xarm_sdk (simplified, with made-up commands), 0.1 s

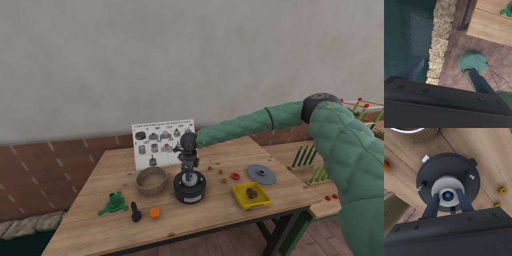R 663 -119 106, 0 0 -100, 86 -51 -1, 43. L 387 578 342, 0 0 -100, 0 -100 0, 110. Base. Camera 148 -16 640, 88 -19 -44, -21 -98 0
right.set_servo_cartesian([663.3, -119.0, 106.3, -179.7, 0.0, 59.6])
right.set_gripper_position(330)
left.set_servo_cartesian([386.9, 577.8, 342.0, -179.9, 0.1, 0.0])
left.set_gripper_position(850)
base.move(0.0, 0.0, 0.0)

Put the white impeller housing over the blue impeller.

right.set_servo_cartesian([663.4, -119.0, 105.1, -179.6, -0.2, 59.6])
right.set_gripper_position(404)
left.set_servo_cartesian([386.8, 577.8, 342.1, -179.9, 0.0, 0.0])
